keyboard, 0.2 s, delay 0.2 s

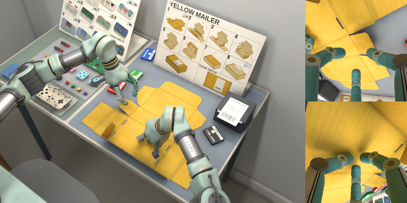R -24 994 634, -38 88 28, -73 -47 50, 14, tips 0 -14 145, 14 8 147, -14 8 147. L -102 943 788, 30 93 -21, -76 37 54, 43, tips 0 29 147, 26 -15 147, -26 -15 147. Base. Camera 1015, 0 78 63, 100 0 0

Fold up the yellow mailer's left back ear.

R> z15 L> f13
